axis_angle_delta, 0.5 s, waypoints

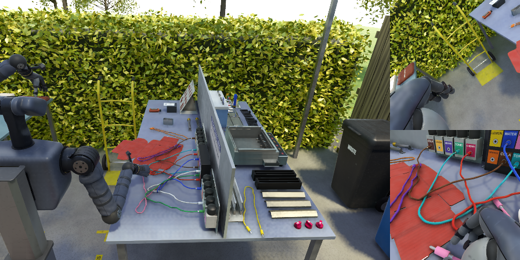R 532 -396 43, 58 20 -79, 32 -95 0, 11, tips 15 29 124, 15 65 125, 7 43 74, -10 40 66, -22 39 59. L 530 142 589, 0 0 -100, -100 0 0, 96, tips 15 12 123, 21 -106 124, 4 -106 125, -13 -107 122, -28 -104 102. Base. Camera -889 -631 1081, 89 -7 -45, -6 -100 4

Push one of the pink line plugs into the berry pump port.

right position: 1.3 0.0 -2.1; rotation: 0.20 0.10 -0.97 7.0; gripper: 1.0; thumb: 0.0 0.1 0.1; index: 0.0 0.0 0.0; middle: 0.0 0.0 0.0; ring: 0.0 0.0 0.0; little: 0.0 0.0 0.0
left position: 0.1 0.1 0.0
base: 0.0 0.0 0.0
